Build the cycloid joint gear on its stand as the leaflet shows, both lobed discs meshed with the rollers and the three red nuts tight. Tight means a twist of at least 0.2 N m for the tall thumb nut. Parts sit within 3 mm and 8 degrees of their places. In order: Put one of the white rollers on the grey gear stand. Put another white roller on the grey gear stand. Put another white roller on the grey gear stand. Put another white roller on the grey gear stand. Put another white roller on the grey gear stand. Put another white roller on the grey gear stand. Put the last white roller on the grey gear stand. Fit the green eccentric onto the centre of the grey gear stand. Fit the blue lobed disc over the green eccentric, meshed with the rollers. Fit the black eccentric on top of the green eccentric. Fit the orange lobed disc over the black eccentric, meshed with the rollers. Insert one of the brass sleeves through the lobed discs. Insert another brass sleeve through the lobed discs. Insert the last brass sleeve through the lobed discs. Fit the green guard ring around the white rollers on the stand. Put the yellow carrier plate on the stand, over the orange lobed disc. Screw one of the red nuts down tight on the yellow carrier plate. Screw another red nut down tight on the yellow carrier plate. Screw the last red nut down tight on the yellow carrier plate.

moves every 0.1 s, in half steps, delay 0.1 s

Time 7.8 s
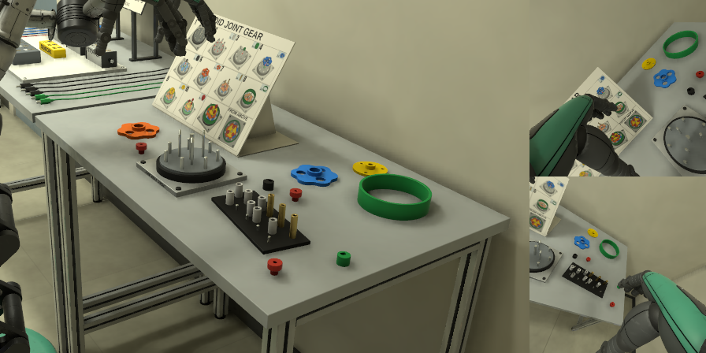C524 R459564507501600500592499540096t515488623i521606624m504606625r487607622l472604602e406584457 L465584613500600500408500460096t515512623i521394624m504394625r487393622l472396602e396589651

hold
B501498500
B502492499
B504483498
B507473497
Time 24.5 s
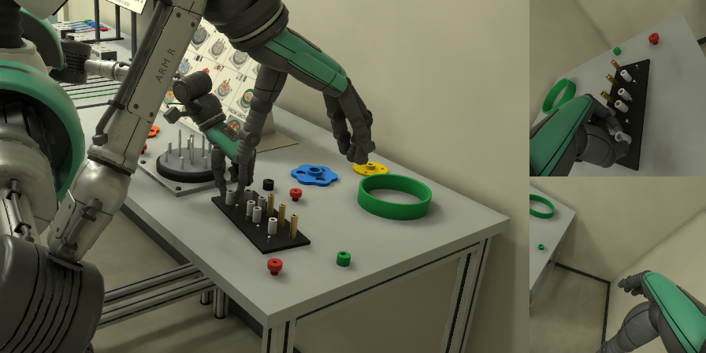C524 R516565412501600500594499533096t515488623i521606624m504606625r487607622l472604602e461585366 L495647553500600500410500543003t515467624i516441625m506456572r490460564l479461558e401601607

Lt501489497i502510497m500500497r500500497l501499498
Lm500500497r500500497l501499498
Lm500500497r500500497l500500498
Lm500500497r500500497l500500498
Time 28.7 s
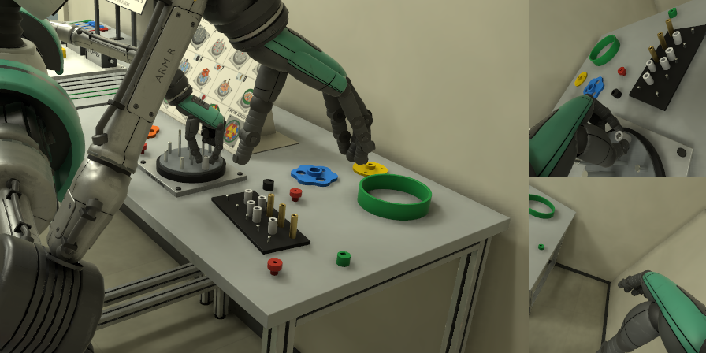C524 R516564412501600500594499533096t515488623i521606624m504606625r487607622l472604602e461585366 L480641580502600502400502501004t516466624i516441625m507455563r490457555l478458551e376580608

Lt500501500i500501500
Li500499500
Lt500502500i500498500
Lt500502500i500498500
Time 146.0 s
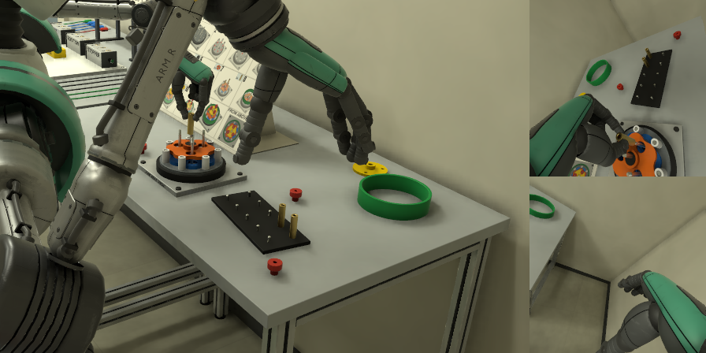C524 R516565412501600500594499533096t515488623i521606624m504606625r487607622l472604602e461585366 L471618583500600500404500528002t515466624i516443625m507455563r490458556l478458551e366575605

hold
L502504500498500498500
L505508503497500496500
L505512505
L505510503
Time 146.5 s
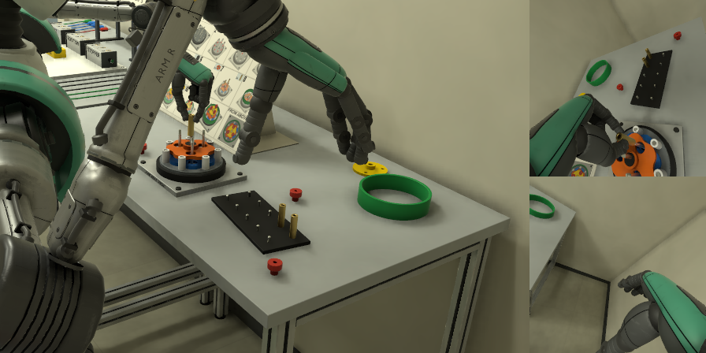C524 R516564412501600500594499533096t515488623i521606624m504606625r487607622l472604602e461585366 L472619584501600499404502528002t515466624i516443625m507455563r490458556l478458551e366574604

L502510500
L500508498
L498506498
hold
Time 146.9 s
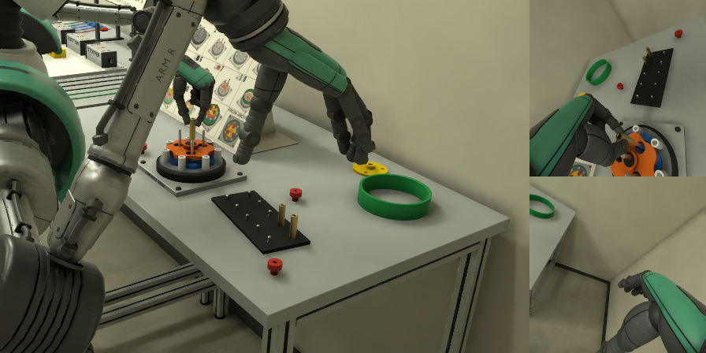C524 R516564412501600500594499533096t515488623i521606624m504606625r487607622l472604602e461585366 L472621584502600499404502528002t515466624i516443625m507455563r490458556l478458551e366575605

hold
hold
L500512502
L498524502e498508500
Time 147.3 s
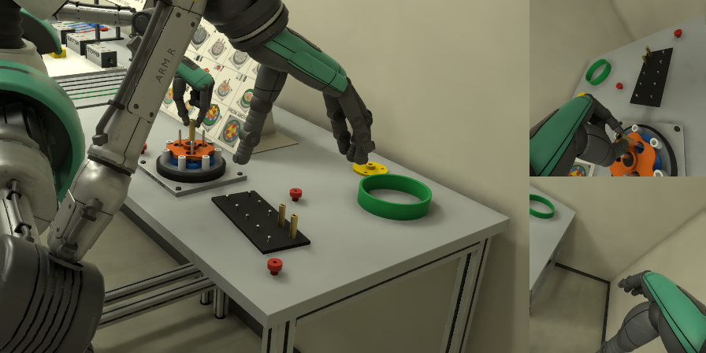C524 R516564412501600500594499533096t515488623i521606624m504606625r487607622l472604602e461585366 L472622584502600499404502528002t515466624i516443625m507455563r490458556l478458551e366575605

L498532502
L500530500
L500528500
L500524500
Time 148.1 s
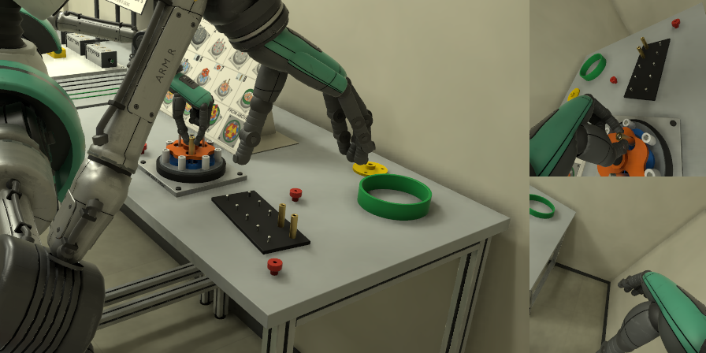C524 R516564412501600500594499533096t515488623i521606624m504606625r487607622l472604602e461585366 L472633584502600499404502528002t515466624i516443625m507455563r490458556l478458551e367576605

L500518500
L500514500
L500506500
hold
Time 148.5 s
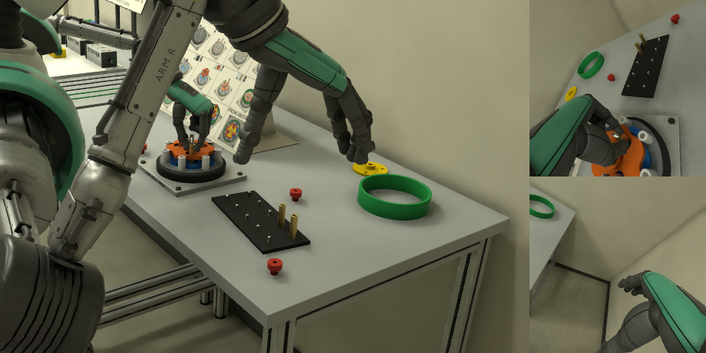C524 R516564412501600500594499533096t515488623i521606624m504606625r487607622l472604602e461585366 L472636584502600499404502528002t515466624i516443625m507455563r490458556l478458551e367576605

hold
Lt501495498i501506498
Lt501500500i500501500
Lt500501500i500499500
Lt500501500i500498500
Lt500502500i500498500
Lt500502500i500497500
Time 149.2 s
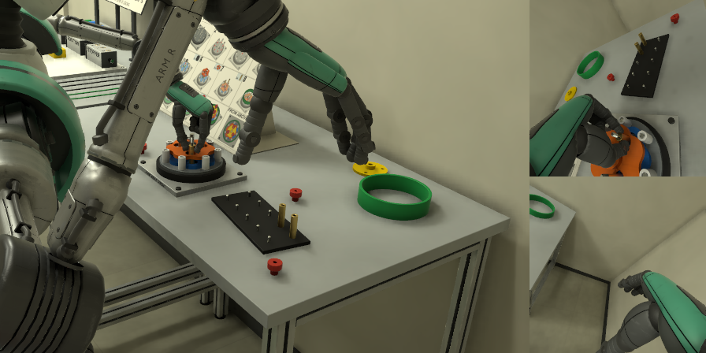C524 R516564412501600500594499533096t515488623i521606624m504606625r487607622l472604602e461585366 L472636584502600499404502528005t515468624i516441625m507455563r490458556l478458551e367576605

Lt500505500i499493500m500501504r500500503l500501501
Lt500504500r500501504l500502505
Lm500501508r500503505l500501504
Lm500500505r500501505l500501503
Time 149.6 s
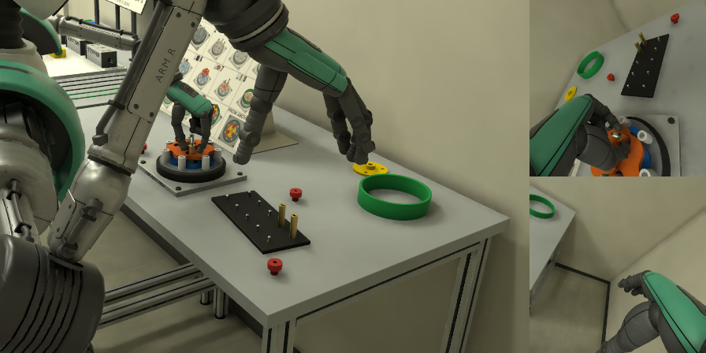C524 R516564412501600500594499533096t515488623i521606624m504606625r487607622l472604602e461585366 L472636584502600499404502528012t515472624i515434625m507456568r490459560l478460555e367576605

L502480498m500499504r500500504l501500502
L503444495m500500502r500499503
L521428478m500500503r500500502l501500502
L545440450500502500500r500500502l500500502
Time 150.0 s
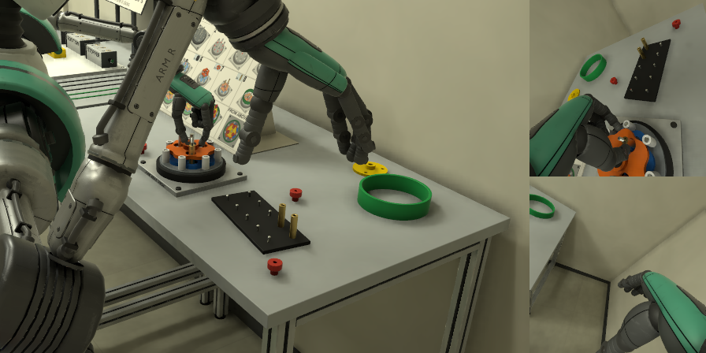C524 R516564412501600500594499533096t515488623i521606624m504606625r487607622l472604602e461585366 L474627582502600499404502527013t515473624i515434626m507456572r490459564l479460557e368576605

L567468428500504500500
L580496418500504502500l500500501
L583514414500504502500
L581520412500504500500l500501501e624540502
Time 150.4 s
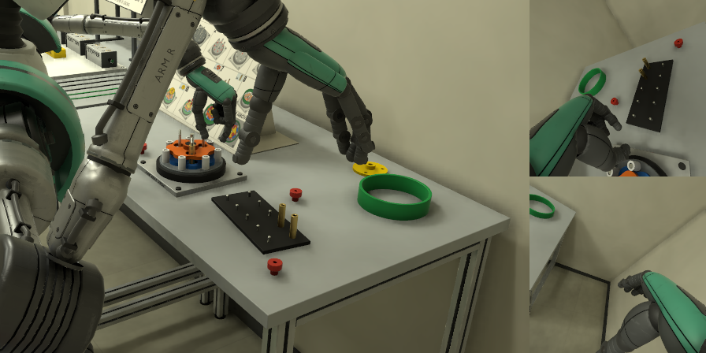C524 R516565412501600500594499533096t515488623i521606624m504606625r487607622l472604602e461585366 L489625567500600499405501530013t515473624i515434626m507456573r490459566l478460559e390584610

L579522412502504500500e618534493
L579520412502504500500e618530481
L579522412500504500500e617530469
L581522414500506500500l501500500e613526460
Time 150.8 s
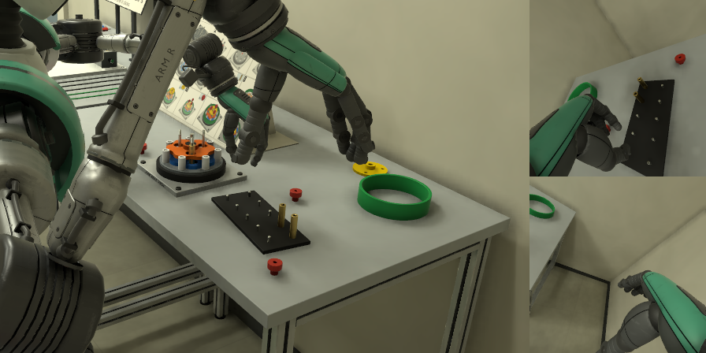C524 R516564412501600500594499533096t515488623i521606624m504606625r487607622l472604602e461584366 L505629549500600499406500533013t515473624i515434626m507456574r490459566l478461560e414591607

L578524417
L572520422502504498500
L553514441
L528508471
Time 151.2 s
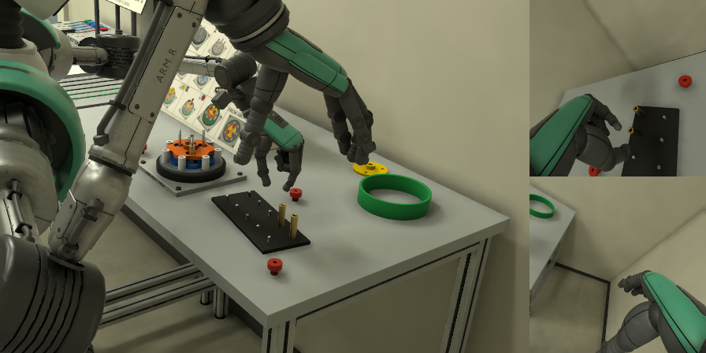C524 R517565412501600500594499533096t515488623i521606624m504606625r487607622l472604602e461585366 L520633534499600500407499536013t515473624i515434626m507456574r490459566l479461560e434595597

hold
hold
hold
hold
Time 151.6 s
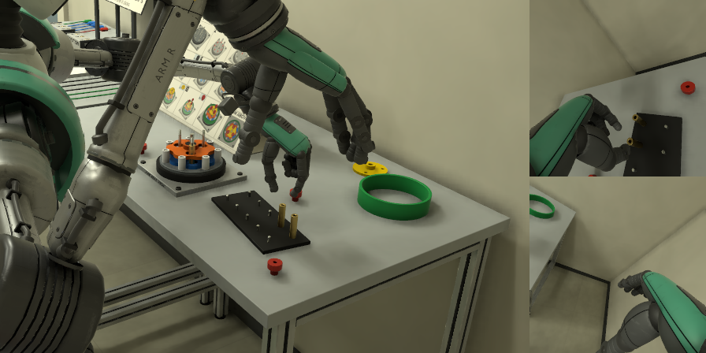C524 R516564412501600500594499533096t515488623i521606624m504606625r487607622l472604602e461585366 L521634533500600500407500536013t515473624i515434626m507456574r490459566l479461560e434595597

L500522500
L500544502
L498550502
L498538502
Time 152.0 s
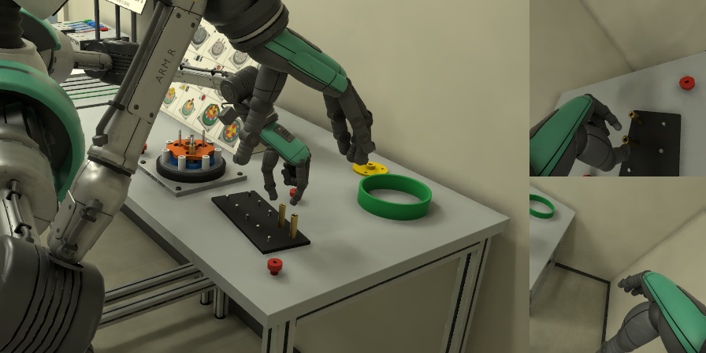C524 R516565412501600500594499533096t515488623i521606624m504606625r487607622l472604602e461585366 L521640533500600500407500536013t515473624i515434626m507456574r490459566l479461560e433598596

L500520500
hold
hold
hold
Lt500496500i500505500
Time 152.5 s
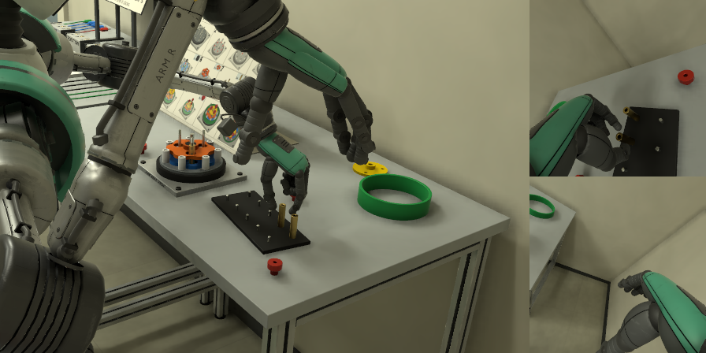C524 R516565412501600500594499533096t515488623i521606624m504606625r487607622l472604602e461585366 L521643533500600500407500536013t515473624i515434626m507456574r490459566l479461560e433599596

hold
Lt500496500i501506500
Lt500496500i501506500
Li501506500
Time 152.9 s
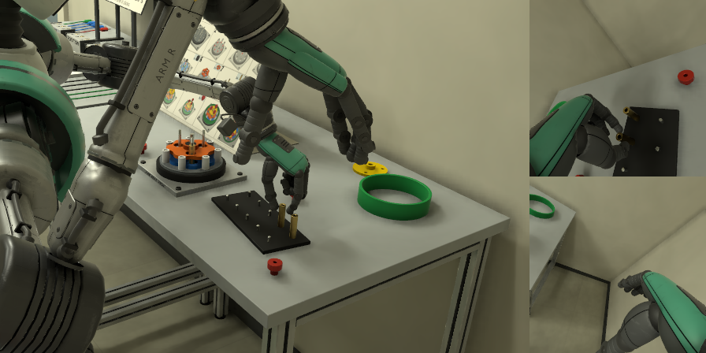C524 R516565412501600500594499533096t515488623i521606624m504606625r487607622l472604602e461585366 L521643533500600500407500536005t515468624i516440626m507456574r490459566l479461560e433599596

Lt500496500i501506500
Lt500499500i500503499
Lt500495498i501506497m500500499r500500499l500500499
Lt501490497i502510496m500500497r500500497l500500497
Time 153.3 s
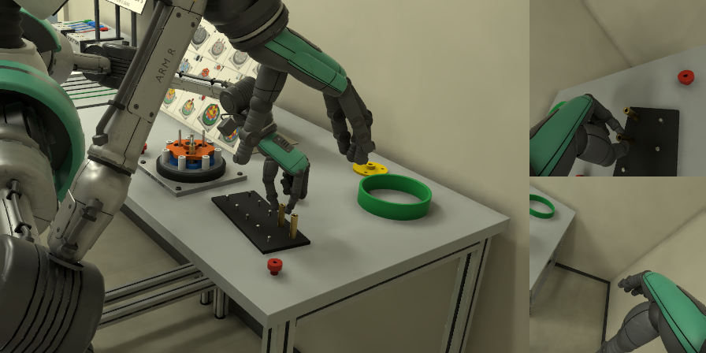C524 R516565412501600500594499533096t515488623i521606624m504606625r487607622l472604602e461585366 L521643533500600500407500536003t515468625i516443626m507456573r490459566l479461559e433599596

Lt501488496i502510496l501500497
Lm500500497r500500497
Li501510497m500500497r500500497l501499497
Lm500500497
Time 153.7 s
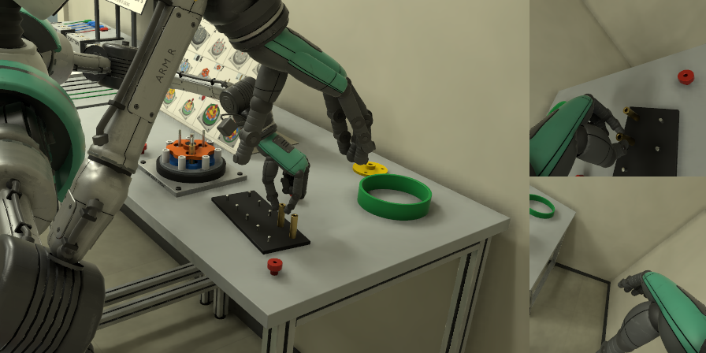C524 R516565412501600500594499533096t515488623i521606624m504606625r487607622l472604602e461585366 L521643533500600500407500536001t515466624i517443625m507456570r490460562l479461556e433599596

Li501511496m500500497r500500497l500500498
L498486500m500500497r500500497l500500498
L496466503500502500500
L485450521500504500500t502490497m500500497r500499497l500499498e486472516
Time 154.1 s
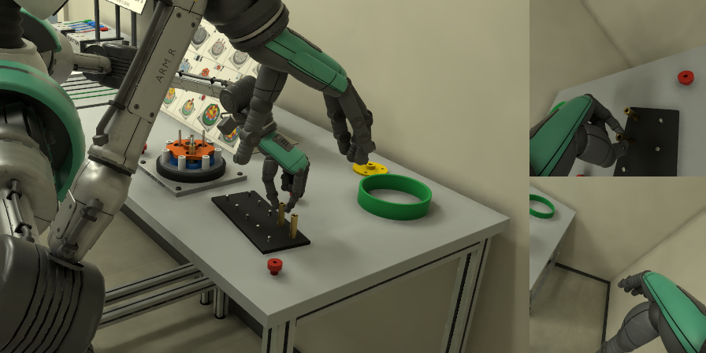C524 R516565412501600500594499533096t515488623i521606624m504606625r487607622l472604602e461585366 L521640533500600500407500536002t515466624i516444625m507456566r490460559l479460553e433598597

L464446550500506502500
L446450580500508502500
L438458591500512500500m500499498r499499499l500499499
L434464596500512500500
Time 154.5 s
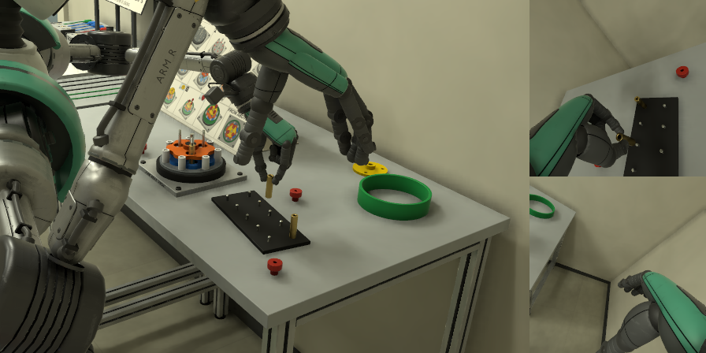C524 R516565412501600500594499533096t515488623i521606624m504606625r487607622l472604602e461585366 L511630547500600500409500541002t515466624i516444625m507456564r490459557l479459551e420592604

L434468596500512502500
L434468596498512502500r500498499l500499500
L434468594498512502500
L432468596500512502500
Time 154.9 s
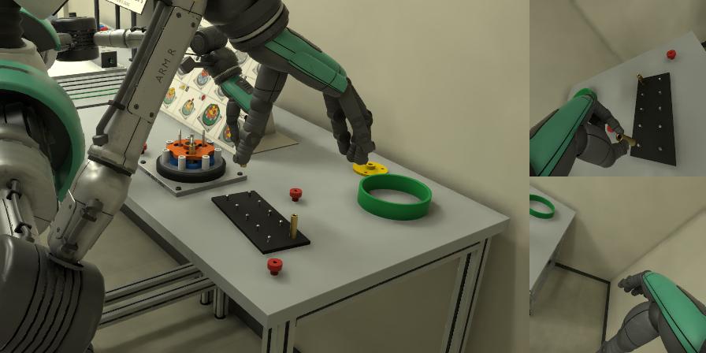C524 R516565412501600500594499533096t515488623i521606624m504606625r487607622l472604602e461585366 L498624566500600500413500549002t515466624i516444625m507455563r490457556l478458551e401587610

L432468596500512502500
L434468596500512500500
L434470596500512500500
L439478589500512502500
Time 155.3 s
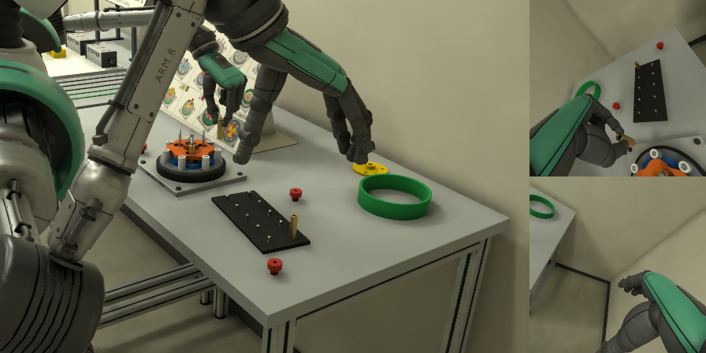C524 R516564412501600500594499533096t515488623i521606624m504606625r487607622l472604602e461585366 L484617585501600500417500556002t515466624i516444625m507455563r490457556l478458551e384581610

L451490573498510502500
L467502550
L482512527500502502500
L494514511
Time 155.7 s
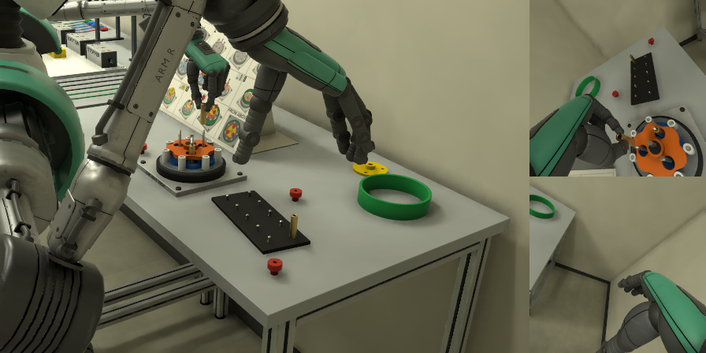C524 R516564412501600500594499533096t515488623i521606624m504606625r487607622l472604602e461585366 L476617595500600500420500559002t515466624i516444625m507455563r490457556l478458551e376579608

L498508502
L500502500
hold
hold
L504504499498500498500
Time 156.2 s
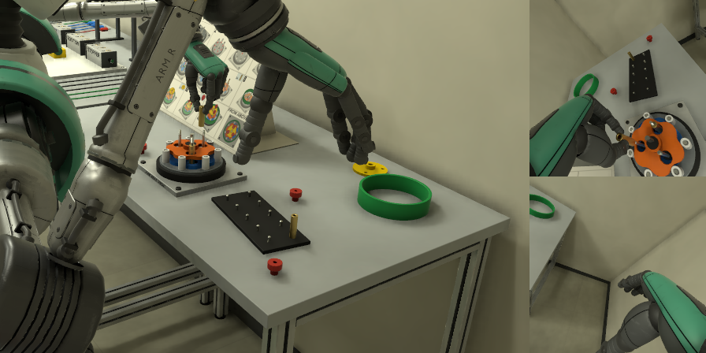C524 R516564412501600500594499533096t515488623i521606624m504606625r487607622l472604602e461585366 L476618596500600500420500559002t515466624i516444625m507455563r490457556l478458551e376579608

L506508499
L506512499
L506512499
L502510500
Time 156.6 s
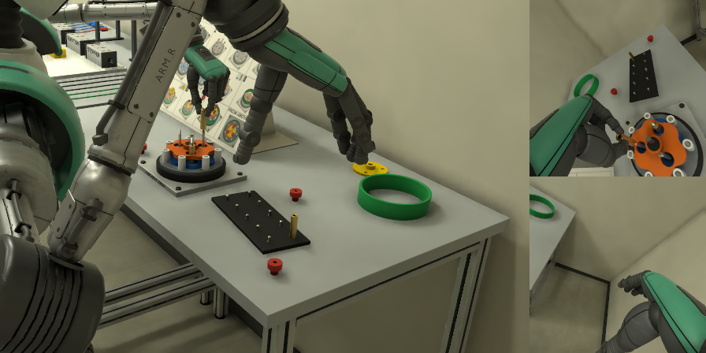C524 R516564412501600500594499533096t515488623i521606624m504606625r487607622l472604602e461585366 L478620596500600499420501559002t515466624i516444625m507455563r490457556l478458551e377579608

L500508500
L498506500
hold
hold
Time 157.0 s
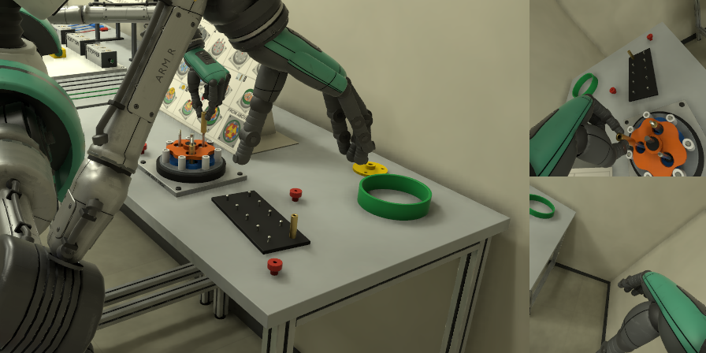C524 R516564412501600500594499533096t515488623i521606624m504606625r487607622l472604602e461585366 L478622596500600499420501559002t515466624i516444625m507455563r490457556l478458551e377579608

hold
L498512500
L498524500
L498532500
L500530502
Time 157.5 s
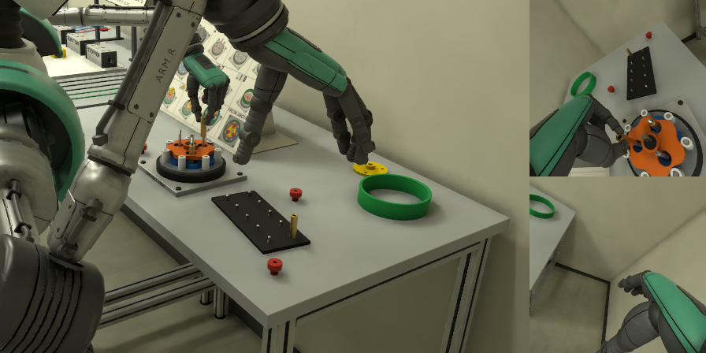C524 R516564412501600500594499533096t515488623i521606624m504606625r487607622l472604602e461585366 L477626596500600499420501559002t515466624i516444625m507455563r490457556l478458551e377579608

L498528500
L500524500
L500522498
L502522498
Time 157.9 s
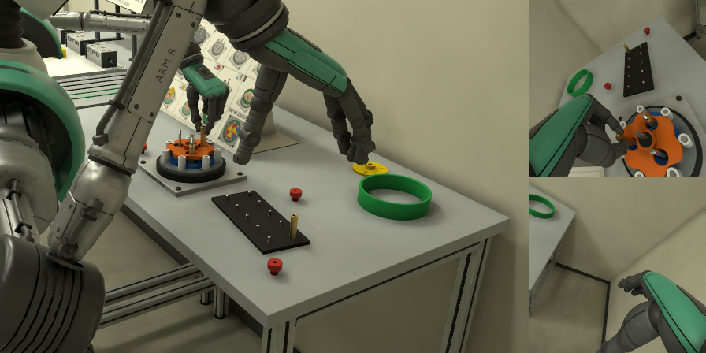C524 R516565412501600500594499533096t515488623i521606624m504606625r487607622l472604602e461585366 L477631596500600499420501559002t515466624i516444625m507455563r490457556l478458551e377580608

L502522498
L500520500
L500516500
L498512500
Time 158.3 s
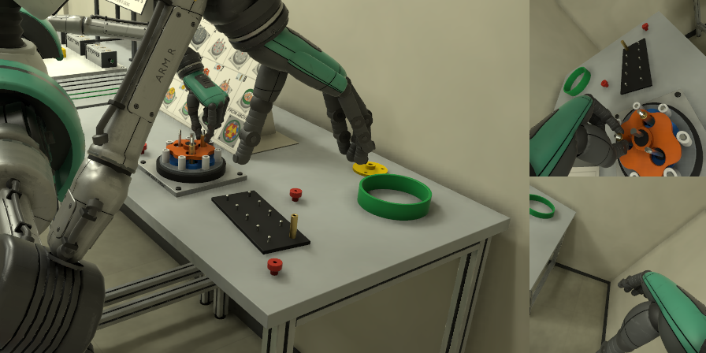C524 R516564412501600500594499533096t515488623i521606624m504606625r487607622l472604602e461585366 L478635596500600499420501559002t515466624i516444625m507455563r490457556l478458551e377580608

L498508500
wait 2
Lt501492498i501507498
Lt500497499i500503499
Lt500501500i500499500
Lt500502500i500499500
Lt500502500i500498500
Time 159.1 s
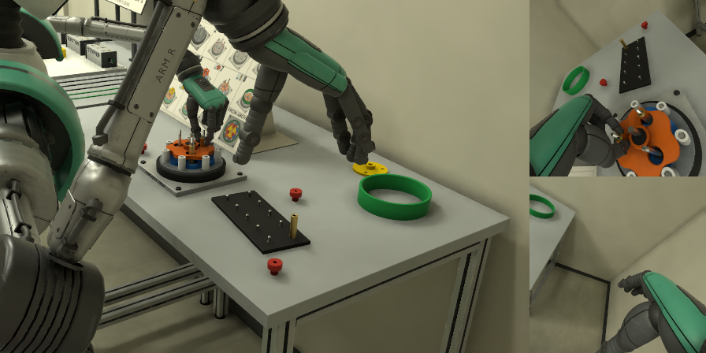C524 R516565412501600500594499533096t515488623i521606624m504606625r487607622l472604602e461585366 L477636596500600499420501559005t515468624i516442626m507455562r490457556l478458551e377580608

Lt501502500i500498500
Lt500505500i499493500m500500502r500501501l500501501
Lt500504500i499493500r500501502l500500503
Lm500501507r500501505l500501504
Lm500503506r500503505l501502506
